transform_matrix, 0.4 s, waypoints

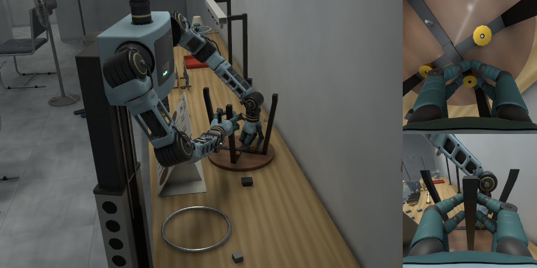R 272 281 251, 16 99 0, 99 -16 0, 15, tips 19 -15 130, 19 16 130, -19 16 130, -19 -15 130. L 341 428 46, -7 6 -100, 67 75 0, 0, tips 19 8 128, 19 -4 126, -19 -18 131, -19 18 131. Base. Camera 531 -1342 1025, -20 87 -46, 98 20 -5
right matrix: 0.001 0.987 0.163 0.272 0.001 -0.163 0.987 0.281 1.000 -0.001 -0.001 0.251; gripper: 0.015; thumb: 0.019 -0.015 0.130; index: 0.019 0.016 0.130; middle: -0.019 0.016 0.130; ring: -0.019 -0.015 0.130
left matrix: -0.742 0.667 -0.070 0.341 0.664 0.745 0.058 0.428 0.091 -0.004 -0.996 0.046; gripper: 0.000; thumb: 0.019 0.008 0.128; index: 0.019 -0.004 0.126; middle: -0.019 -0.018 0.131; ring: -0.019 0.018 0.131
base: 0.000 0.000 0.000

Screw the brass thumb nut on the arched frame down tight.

right matrix: 0.001 0.987 0.162 0.272 0.000 -0.162 0.987 0.280 1.000 -0.001 0.000 0.251; gripper: 0.000; thumb: 0.019 -0.006 0.126; index: 0.019 -0.001 0.123; middle: -0.019 -0.001 0.123; ring: -0.019 0.001 0.123
left matrix: -0.686 0.725 -0.066 0.341 0.722 0.689 0.069 0.429 0.095 0.000 -0.995 0.045; gripper: 0.023; thumb: 0.019 0.020 0.131; index: 0.019 -0.020 0.131; middle: -0.019 -0.019 0.131; ring: -0.019 0.019 0.131
base: 0.000 0.000 0.001
